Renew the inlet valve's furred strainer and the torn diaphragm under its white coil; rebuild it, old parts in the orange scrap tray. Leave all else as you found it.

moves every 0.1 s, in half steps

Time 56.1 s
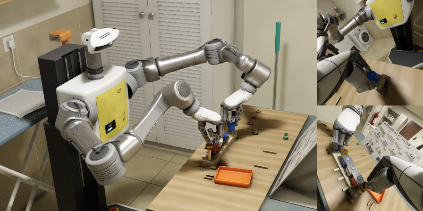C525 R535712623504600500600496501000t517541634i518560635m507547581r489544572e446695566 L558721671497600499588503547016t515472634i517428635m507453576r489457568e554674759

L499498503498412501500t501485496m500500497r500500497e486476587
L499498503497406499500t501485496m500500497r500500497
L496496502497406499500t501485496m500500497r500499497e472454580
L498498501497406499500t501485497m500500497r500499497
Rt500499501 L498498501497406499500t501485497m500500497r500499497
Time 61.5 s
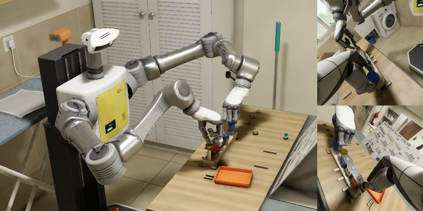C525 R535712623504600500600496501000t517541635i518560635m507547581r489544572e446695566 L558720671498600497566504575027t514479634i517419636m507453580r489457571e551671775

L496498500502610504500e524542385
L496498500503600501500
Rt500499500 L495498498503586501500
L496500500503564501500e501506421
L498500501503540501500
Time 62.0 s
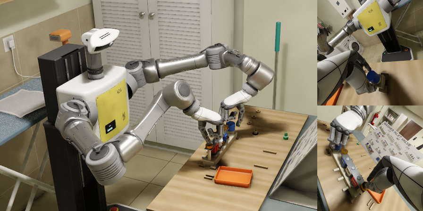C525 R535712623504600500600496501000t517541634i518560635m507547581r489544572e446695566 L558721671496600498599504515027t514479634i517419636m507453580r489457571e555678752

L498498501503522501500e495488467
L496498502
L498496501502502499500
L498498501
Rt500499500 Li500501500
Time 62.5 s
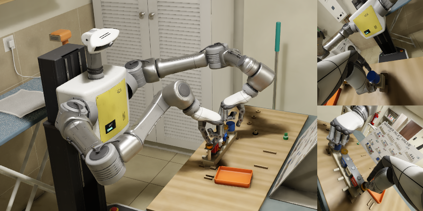C525 R535712623504600500600496501000t517541634i518560635m507547581r489544572e446695566 L558720671496600500600504505027t514479634i517419636m507453580r489457571e554676748

Lt501496500i500504500
L499498503500498500500t501495500i500506500
L499498503500496500500i500506500
L498498501500494500500t501496500i500506500
Rt500500501 L498498501500492500500t501496500i500506500
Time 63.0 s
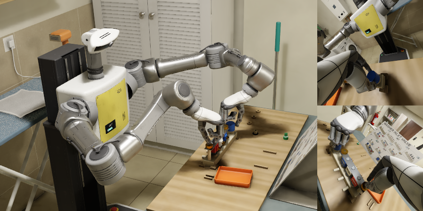C525 R535712623504600500600496501000t517541634i518560635m507547581r489544572e446695566 L558720671496600500600504508019t514474634i517426636m507453580r489457571e554676749

L498498501500490500500t500499499i500502499
L499500503500482500500t500494499i500506498m500500499r500500499
L499500503500474500500t501489498i501510497m500500496r500500497
L499498503500460500500t501486497i501512497
Rt500499500 L499498503500444500500t501486497i502513497m500500497r500500497
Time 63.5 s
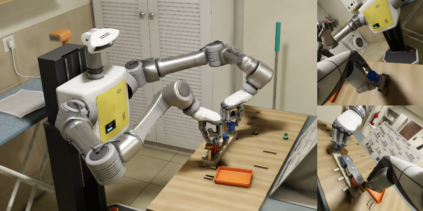C525 R535712623504600500600496501000t517541635i518560635m507547581r489544572e446695566 L558720671496600500595504532017t515473634i516428635m507453576r489457568e554675755

L497498503497428499500t501485497i502514497m500500497r500500497e496488571
L497498503497416499500t501486497m500500497r500500497
Rt500499500 L497498503498410501500t501485496m500500497r500500497e481468587
L497498503498406501500t501485496m500500497r500499497
L499498503497404499500t501485496m500500497r500499497
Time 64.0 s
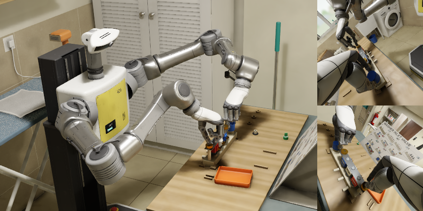C525 R535712623504600500600496501000t517541634i518560635m507547581r489544572e446695566 L558720671498600498547503588017t515473634i517429636m507452572r489456563e551668775

L496498502497406499500t501485496m500500497r500499497e466444556
L496498502497408499500t501485496m500500497r500499498
L496498500497412499500t501485496m500499498
L494500501497412499500t501486497r500498499
L494500501497410499500t501486497m500499499
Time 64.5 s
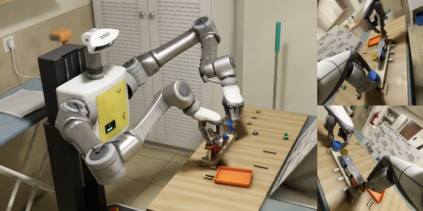C525 R535712623504600500600496501000t517541634i518560635m507547581r489544572e446695566 L558720672500600497469503595017t515473634i517429636m507452568r489454561e543655785

L496500500497408499500t501486497
L497500497499408498500t501486497
L497498497499406498500t501486497e512486433
L497498497499406498500t501486497
L497500497501406497500t501485497e503468403
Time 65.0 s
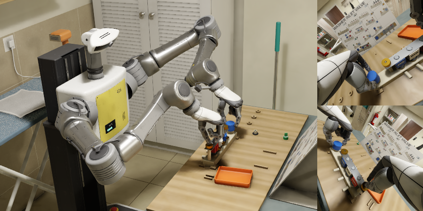C525 R535712623504600500600496501000t517541634i518560635m507547581r489544572e446695566 L559720672502600497409503542017t515473634i517429636m507451568r489453560e545653774

L497500497501406497500t501485497i502513496
L497500497502406499500t501485497
L497500497502406499500t501486496e489474389
L497500497504412498500t501485496
Rt500500501 L497500497504426498500t501485496
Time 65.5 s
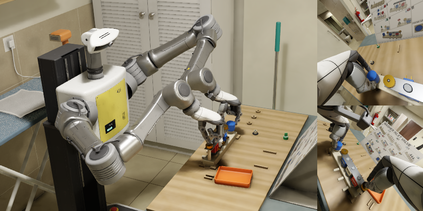C525 R535712623504600500600496501000t517541634i518560635m507547581r489544572e446695566 L558720672503600500407503464017t515473634i517428635m507451568r489453560e543645750

L499500498504444498500t500486497
L499500498502462499500t500487497i502515496
Rt500499500 L499500498502478499500t500487497
Lt500486497
Rt500498500 Lt500486497
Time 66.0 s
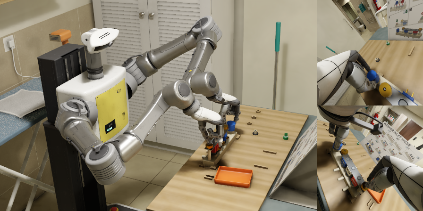C525 R535712623504600500600496501000t517541634i518560635m507547581r489544572e446695566 L558720672504600502418504443017t515473634i516428635m507451568r489453560e542645741

Lt500486497
Lt500486497
L500496500t500486497
L500490500t499486497
L499488498500498500500t499486496
L497490499t500486496i502514496
Rt500498500 L498496501t500486496
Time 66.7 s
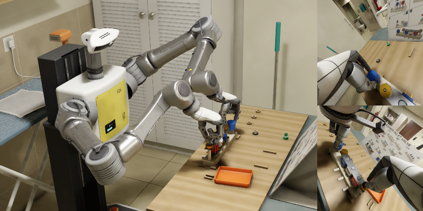C525 R535712623504600500600496501000t517541634i518560635m507547581r489544572e446695566 L558719671503600502418504442017t515473634i516428635m507451568r489453560e541644740

Lt499486497
Lt499486497
Lt499486497
Rt499496501i499502500 Lt499486497
Rt499492501i499506500 L498488501t499486497e493488499
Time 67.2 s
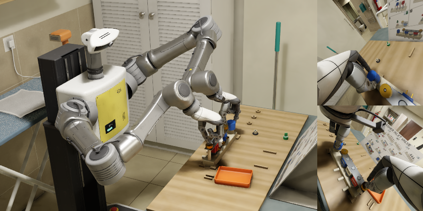C525 R535712623504600500600496501000t517541634i517561635m507547581r489544572e446695566 L558719671503600502418504443017t515473634i516429635m507451568r489453560e541644741

Rt498487501i499509500 L499478503t499486497e485476500
Rt497482500i499511500 L497470503500502500500t499485497e479468503
R498500501t496478500i499511500 L499468507500506500500t499485497e482472510
R498488501t497480500 L500474515500516500500t499485496
R499470503t499495500i500504500 L500484526500528500500t499486496
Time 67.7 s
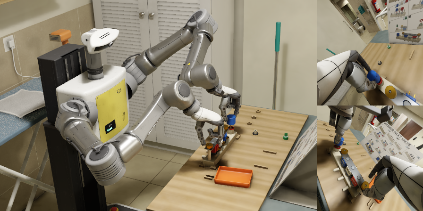C525 R535712623504600500600496501023t514521634i516574635m507547581r489544572e446695566 L558713672503600502416504445017t515473634i516429635m507451567r489453560e537637744

R502444510t501505500 L501494532500540500500t499486496
R506428519t501508500 L500500535498550501500t499486496
R519426540 L499506533498556501500t499486497
R531440561 L501508532498556501500t499486497e517536589
R542468582 L503510531500556500500t498486497
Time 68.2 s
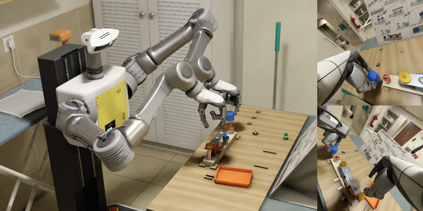C525 R539696630504600500600496501021t514524634i517576635m507547581r489544572e455685572 L559713680504600501401504488017t515473634i516429635m507451567r489453560e540641764

R550494594 L503510531500556500500t498485497
R551516598 L499512529498558501500t498485496
R548530595 L499514529498558501500t498485496
R546546591 L499514529498556501500t498486496
R544556586 L500516526498556501500t498486496e487532580
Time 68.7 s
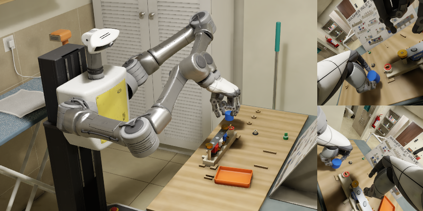C525 R552701654503600500600497501021t514524634i517576635m507547581r489544572e474685588 L559716687504600499407504538017t515473634i516429635m507451567r489453560e540651786

R537558575 L500518524498556501500t498486496
R533556564 L500520524498558501500t498486497
R522546545 L500520520498556501500t498486497
R513534529 L499522518498556501500t498486497
R505516511 L498524516498554501500t498485497
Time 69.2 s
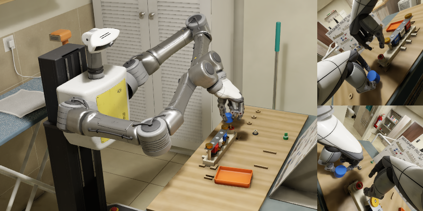C525 R560713669503600500600497501021t514524634i517576635m507547581r489544572e484691598 L560722693502600497437504578017t515473634i516429635m507451567r489453560e536657803

R499504503 L499526513498550501500t498485496
R497498499 L500528509500538500500t498485496e497506508
L500528504500524500500t498485496
L499524503t498486496
L498520501t497486496
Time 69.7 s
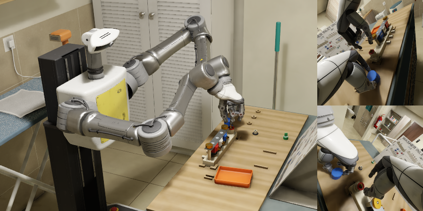C525 R560714669504600500600496501021t514524634i517576635m507547581r489544572e484692598 L560729695502600496463504593017t515473634i516429635m507451567r489453560e534660806

Lt497486496
L497502499500500500500t497486497
Lt497486497
Lt497486497
Lt497485496
Lt497485496
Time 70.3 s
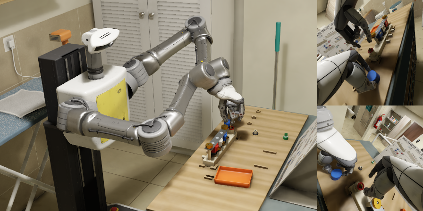C525 R560714669504600500600496501021t514524634i517576635m507547581r489544572e484692598 L560731696501600496463504593017t515473634i516429635m507451567r489453560e535661806

Lt497485496
L497498497t497485496
Lt497486496
Lt497486496
Lt497486497
Lt497485497
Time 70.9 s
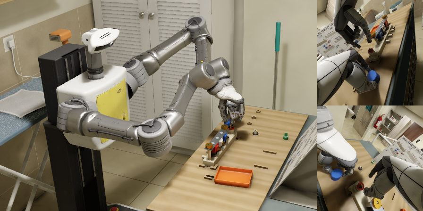C525 R560714669504600500600496501021t514524634i517576635m507547581r489544572e484692598 L560731695501600496463504593017t515473634i516429635m507451567r489453560e535661806

R495500502t500499500i500501500 Lt498492498i501507498
R490506507 Lt500499500i500501500
R488514507 Lt500501500i500499500
R490524507
R493530503e498516496 L497494499t500501500i500499500
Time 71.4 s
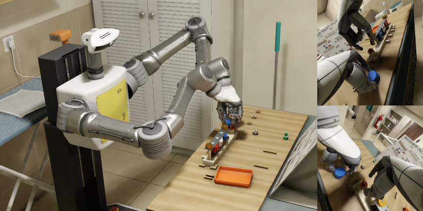C525 R559717671504600500600496501022t514524634i517577635m507547581r489544572e484694598 L560731695501600496463504593020t514475634i516427635m507451567r489453560e535661806

R496530502 L497486499
R497524499 L497472499t499504500i500496500
R497520499 L498458501t499506500i500493500m500501505r500502505
R497514499 L501448502500494500500t499505500i500493500m500502508
L511440504500486500500t500502500m500501509r500501506
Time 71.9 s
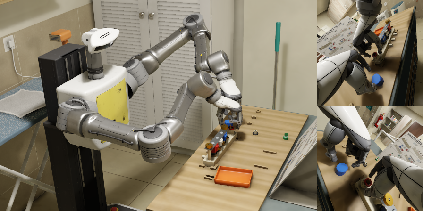C525 R559724671504600500600496501022t514524634i517577635m507547581r489544572e484697598 L560722696501600496460504592028t513480634i516419635m507453574r489455565e533658807

L523440507500480500500m500500506r500501506
L536444513500478500500m499500504r500501505
L541448515500478500500m499500503
L541456515502480499500m500500502r500500502e495482493
L533464512502484499500
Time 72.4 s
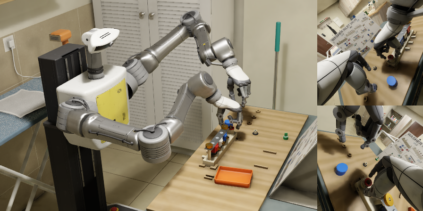C525 R559724671504600500600496501022t514524634i517577635m507547581r489544572e484698598 L570710699502600496445504583029t513480634i516418635m506453580r489456571e530654808

L525470507502490499500
L515478504
L505488502
L498496501499500498500
hold
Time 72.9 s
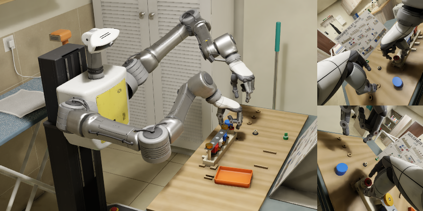C525 R559724671504600500600496501022t514524634i517577635m507547581r489544572e484698598 L574706700502600497441504581029t513480634i516418635m507453580r489456571e530652807

hold
Rt500503500i499497500
Rt501504500i500495500
Rt501504500i500495500
Rt501504500i500495500
Ri500495500
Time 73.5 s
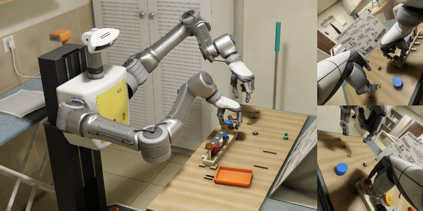C525 R559724671504600500600496501015t515528634i517572636m507547581r489544572e484698598 L573706700502600497441504581029t513480634i516418635m507453580r489456571e530653807

Rt500503500i500495500
Rt500503500i500494500
Rt500501500i500497499m500500499
Rt500504499i500496498m500500497r500500497
Rt500504499m500500496
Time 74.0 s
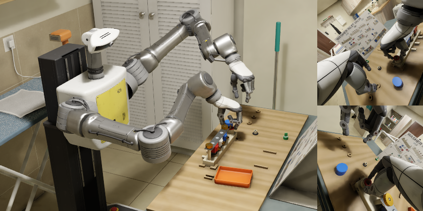C525 R559724671504600500600496501012t515529634i516568635m507547580r489544571e484698598 L574706700502600497441504581029t513480634i516418635m507453580r489456571e530653807

R496498500t501506499i501495499r500500497
Rm500500497r500500497
Rm500500497
Rt500505499r500501498
hold
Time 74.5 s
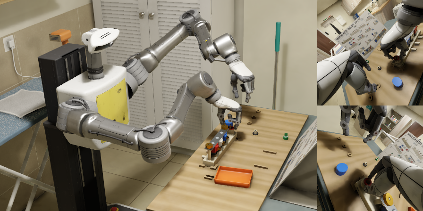C525 R559724671504600500600496501011t515530634i517568636m507547574r489544566e484698598 L573706700502600497441504581029t513480634i516418635m507453580r489456571e530653807

R497496499 Lt500497500i500503500
R497490499 Lt501493500i500507500
R497480499 L495498493t501491500i500509500
R497466499 L488502483500498500500t502489500i500511500
R496448495 L482506469500494500500t500499500i500502500
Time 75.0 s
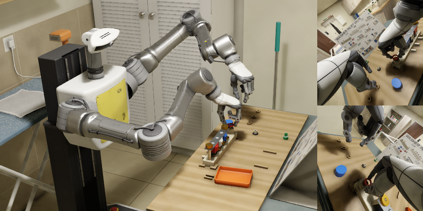C525 R558719671504600500600496501011t515530634i517568636m507547574r489545566e484695598 L572706698502600497441504580013t515470634i516429636m507453580r489456571e530652806

R490428487 L473508453499488498500t500494499i501507499m500500499r500500498
R478424466 L465508441499482498500t500499500i500503500m499500500r500501500
R465434439 L459508431497478497500t501497500i500504500
R452452414500502500500 L456510425497476497500t500500501i500499500m500500501r500500501e531484425
R447472403 L456514425497476497500t500495499i500505499m500500499r500499499e529484417
